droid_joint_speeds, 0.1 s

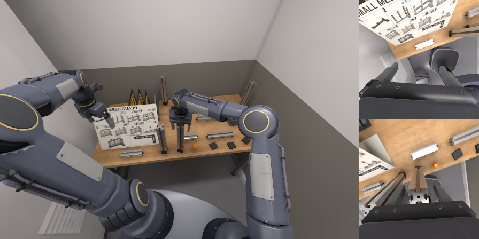R joints -27 66 31 64 -44 76 55, 472 154 255, 0 0 -100, 15 -99 0, 75. L joints 38 2 -1 95 -16 71 -36, 308 498 369, 0 0 -100, 0 -100 0, 110. Torso joints 578. Base. Camera 47 26 839, 63 20 -75, 31 -95 0

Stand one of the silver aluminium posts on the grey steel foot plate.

[0.00, 0.00, 0.00, 0.00, 0.00, 0.00, 0.00, 0.68, 0.00, 0.00, 0.00, 0.00, 0.00, 0.00, 0.00, 0.00, 0.000, 0.000, 0.000, 0.00]
